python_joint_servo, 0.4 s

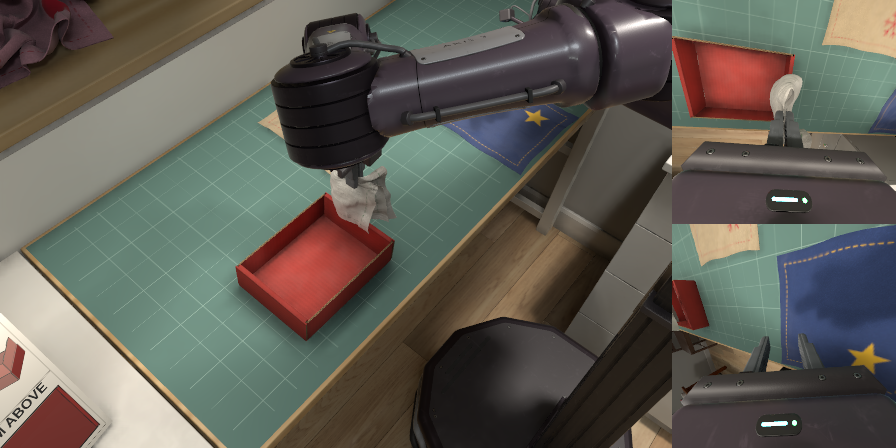R joints 14 56 -48 88 -51 0 -86, 379 -223 92, 6 53 -85, 4 -85 -53, 40. L joints 76 55 -107 105 -60 -10 -41, 409 220 187, 0 -11 -99, 4 -99 11, 3. Torso joints 922. Base. Camera -25 783 979, 39 -47 -79, -74 -67 3
right.servo_j([0.251, 0.980, -0.835, 1.538, -0.890, -0.007, -1.496])
right.gripper.move(0.040)
left.servo_j([1.332, 0.955, -1.867, 1.826, -1.039, -0.175, -0.712])
left.gripper.move(0.003)
torso.move(0.922)
base.move(0.000, 0.000, 0.000)

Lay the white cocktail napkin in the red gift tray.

left.servo_j([1.299, 1.015, -1.887, 1.767, -0.963, -0.141, -0.869])
left.gripper.move(0.000)
